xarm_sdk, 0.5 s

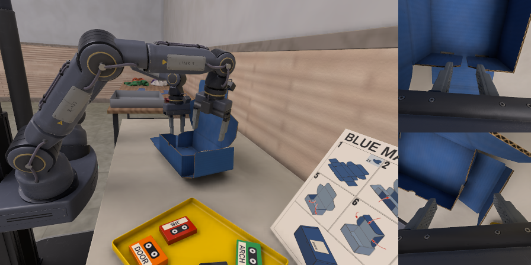R 560 -233 171, -3 17 -98, 61 -78 -15, 95. L 515 24 90, 2 -9 -100, -98 -18 0, 39. Base. Camera 303 -879 397, 31 89 -32, 95 -31 6
right.set_servo_cartesian([559.6, -232.6, 170.8, -171.1, -4.7, 37.1])
right.set_gripper_position(735)
left.set_servo_cartesian([514.7, 24.2, 90.4, -179.7, -5.4, -79.8])
left.set_gripper_position(300)
base.move(0.0, 0.0, 0.0)

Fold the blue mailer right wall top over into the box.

right.set_servo_cartesian([575.1, -278.6, 156.8, -167.3, -0.1, 11.2])
left.set_servo_cartesian([514.2, 24.7, 80.7, -180.3, -5.0, -79.7])
left.set_gripper_position(306)
